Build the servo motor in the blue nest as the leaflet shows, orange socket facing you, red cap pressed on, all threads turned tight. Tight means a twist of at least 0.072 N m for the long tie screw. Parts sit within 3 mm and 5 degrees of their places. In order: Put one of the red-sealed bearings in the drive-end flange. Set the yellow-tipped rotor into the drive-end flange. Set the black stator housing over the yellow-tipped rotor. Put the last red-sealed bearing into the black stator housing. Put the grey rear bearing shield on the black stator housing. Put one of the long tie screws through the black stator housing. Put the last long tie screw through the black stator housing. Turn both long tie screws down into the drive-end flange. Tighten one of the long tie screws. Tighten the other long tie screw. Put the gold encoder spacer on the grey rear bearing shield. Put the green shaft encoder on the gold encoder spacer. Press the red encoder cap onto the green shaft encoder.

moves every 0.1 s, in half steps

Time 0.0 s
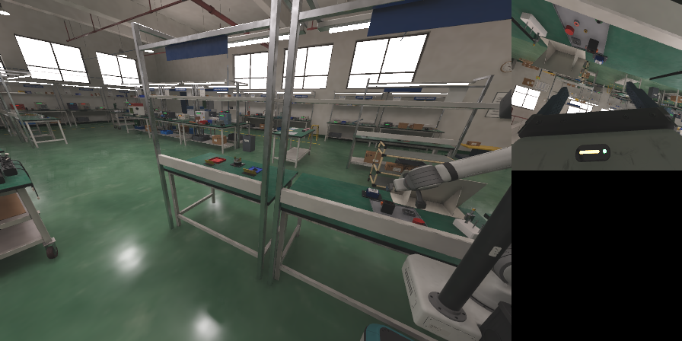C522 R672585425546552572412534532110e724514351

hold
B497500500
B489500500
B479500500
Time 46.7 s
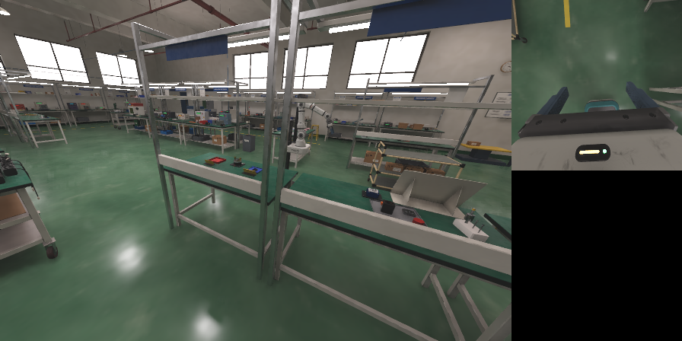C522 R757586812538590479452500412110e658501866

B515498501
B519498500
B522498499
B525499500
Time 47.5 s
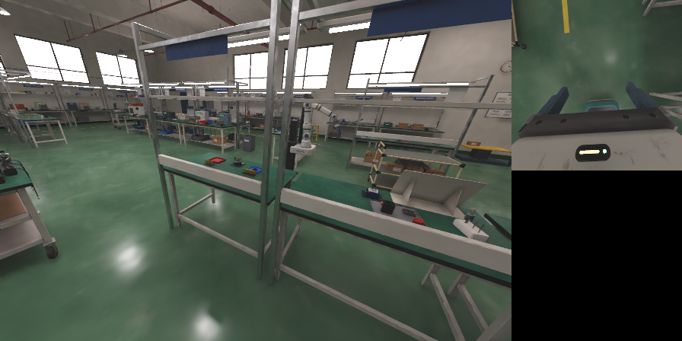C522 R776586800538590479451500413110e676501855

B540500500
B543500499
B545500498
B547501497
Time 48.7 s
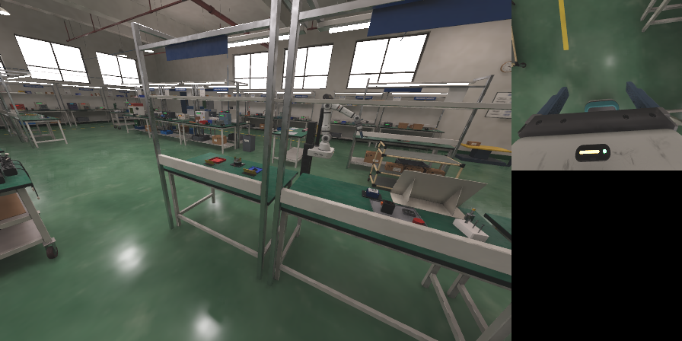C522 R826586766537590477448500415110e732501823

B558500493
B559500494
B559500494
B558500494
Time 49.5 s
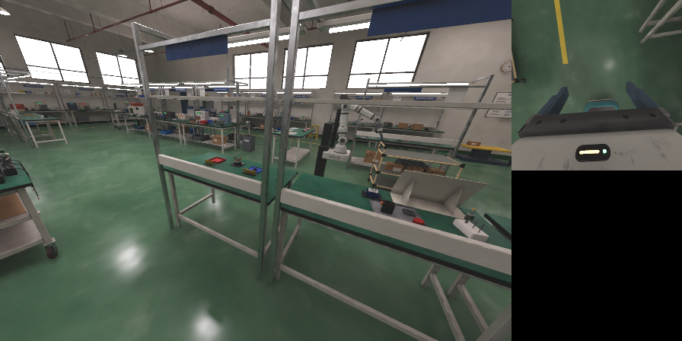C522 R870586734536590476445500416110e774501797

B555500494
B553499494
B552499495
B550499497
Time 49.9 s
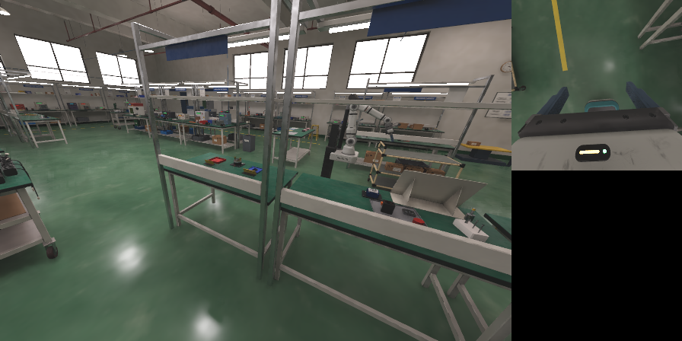C522 R888586720536590476444500417110e794501784

B548499497
B546499497
B544499498
B542499499
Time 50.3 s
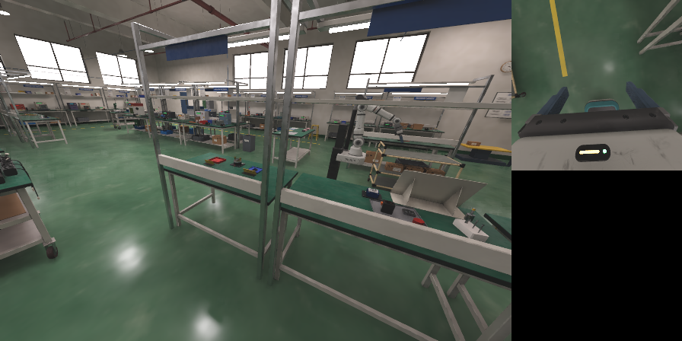C522 R904586707535590475443500418110e810501773

B539499499
B536499499
B534499500
B531499500
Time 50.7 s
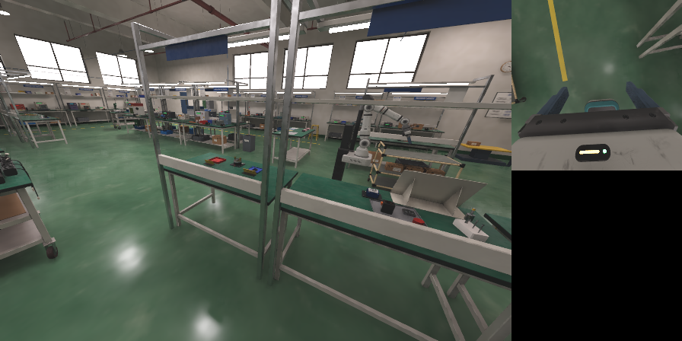C522 R916586698535590475442500419110e823501764

B527499500
B524498500
B522498501
B518498502
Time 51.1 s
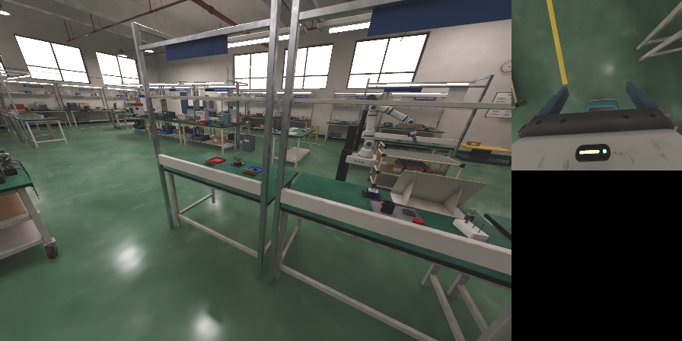C522 R924586691535590474441500419110e832501757

B514498502
B511498502
B508498502
B505498502
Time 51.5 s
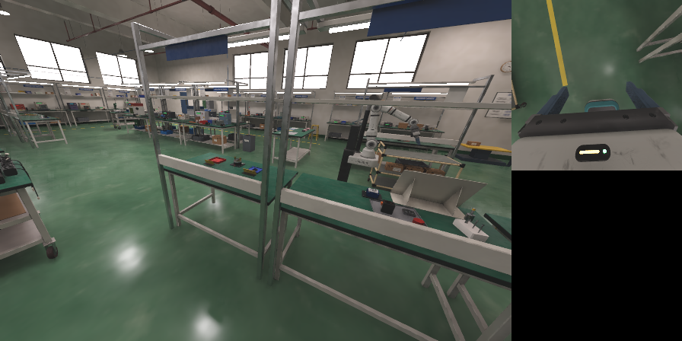C522 R929586688535590474441500419110e836501754

B503498500
B504498493
B509498480
B514498464
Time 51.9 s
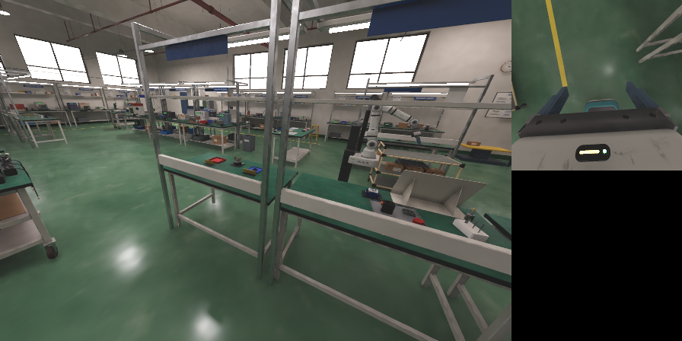C522 R929585685535590474440500420110e838501753

R501502496 B519498451
B523498439
R499500497 B528497429
B530498421
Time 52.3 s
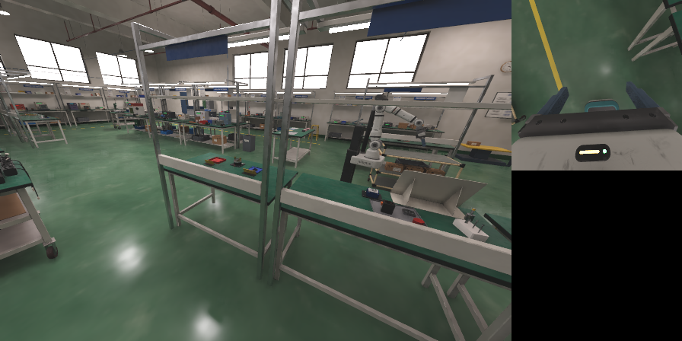C522 R926586666531590469430500429110e845501746

B532498413
B534497405
B536496401
R498502493 B534498402
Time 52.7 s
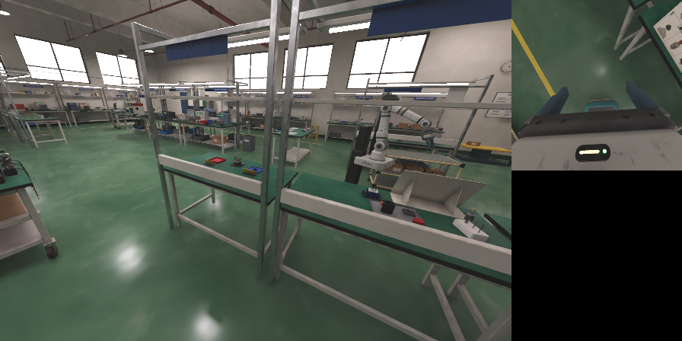C522 R916586637524590464416500446110e854501734

B533497400
B534493407
B529495415
B525496422
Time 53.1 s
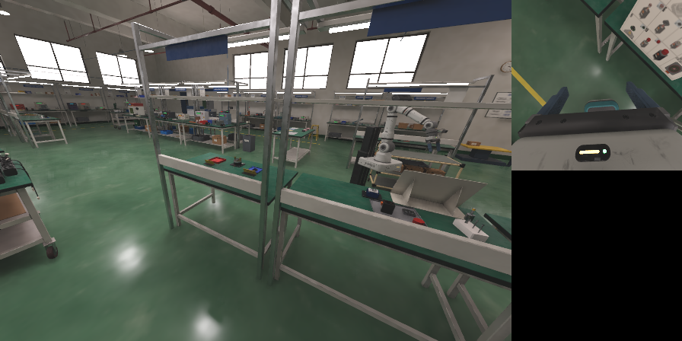C522 R896586612513590459405500469110e861501721

R505496510 B525491443
B520491459
R502500501 B514492468
B511490479
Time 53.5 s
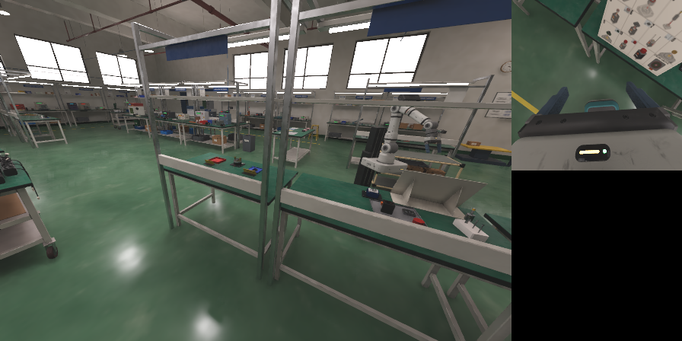C522 R883586600507590458401500483110e864501712

B506489490
R499502497
hold
hold
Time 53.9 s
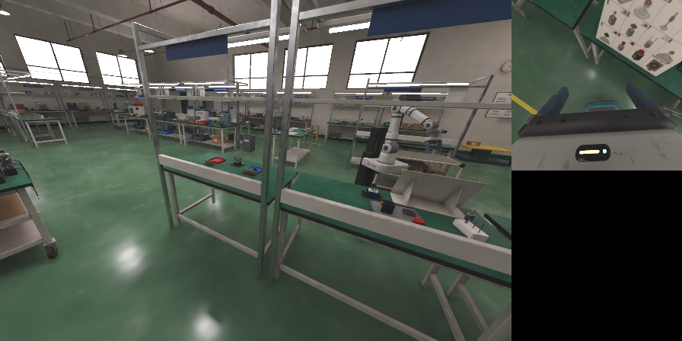C522 R882585599506590457401500485110e864501711

hold
hold
hold
hold
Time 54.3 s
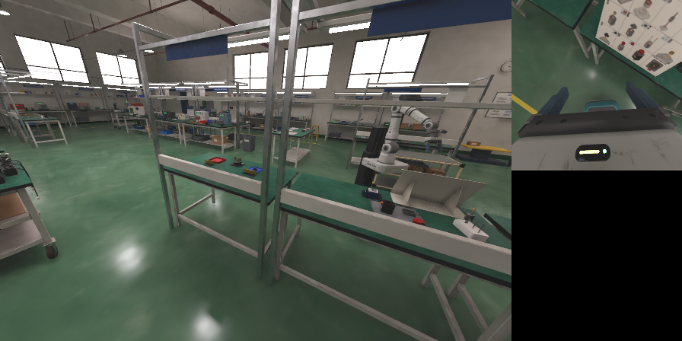C522 R882586598506590457401500485110e864501711

hold
hold
hold
B501500500
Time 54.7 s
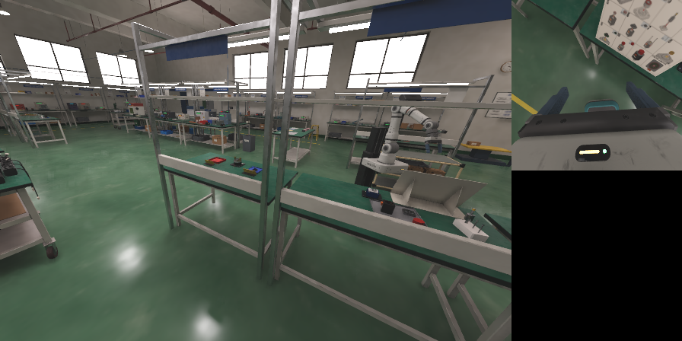C522 R881586598506590457401500485110e864501711

B505500498
B511500496
B517500495
B522501495
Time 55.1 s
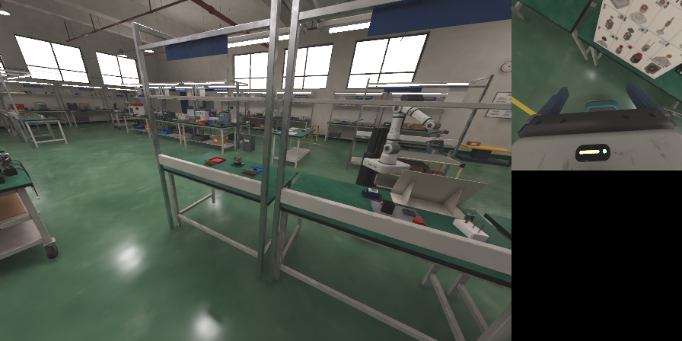C522 R880586593506590457401500487110e864501706

B528501494
B533501492
B538501490
B543501487
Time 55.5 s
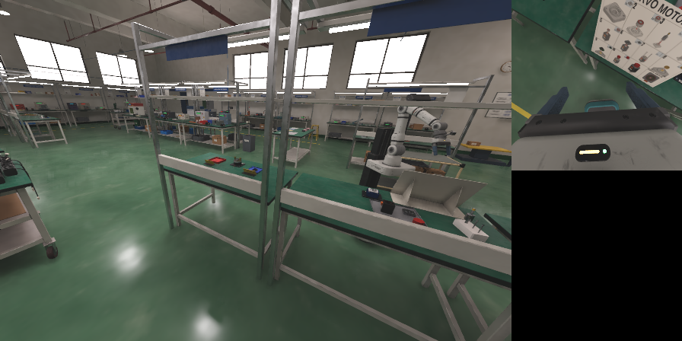C522 R879586579505590457401500489110e866501692

B547501484
B550501481
B552501478
B554500475
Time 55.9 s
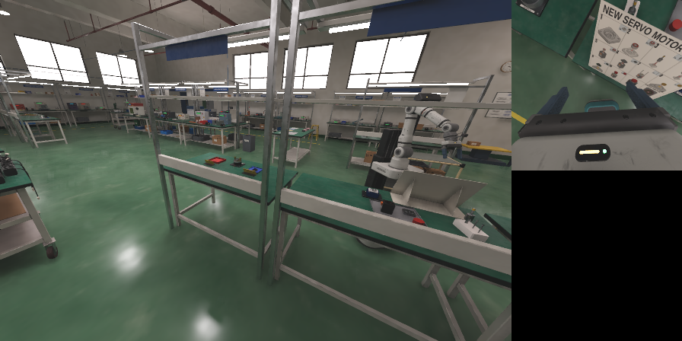C522 R876586558503590457400500493110e868501671

B555500474
R498500499 B556500475
B555500475
B554499474
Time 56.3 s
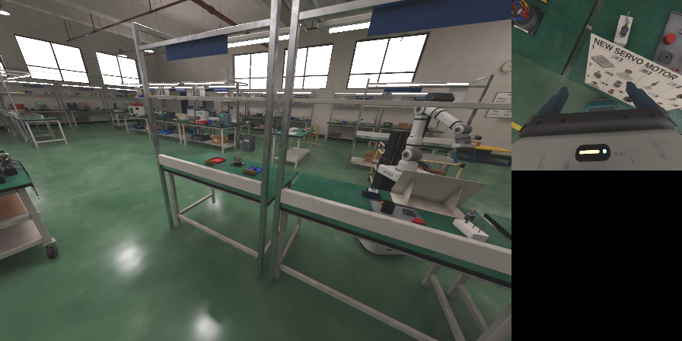C522 R870586530500590457400500499110e869501647

B553499474
B551498475
B547498477
B544498479
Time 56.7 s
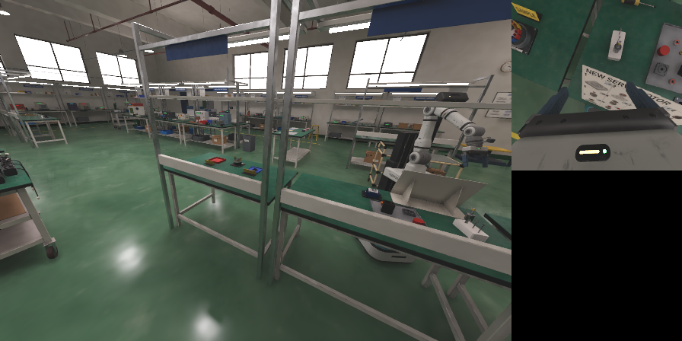C522 R863586509498590457400500505110e869501625

B540498483
B535497486
R502500501 B530497489
B525497494
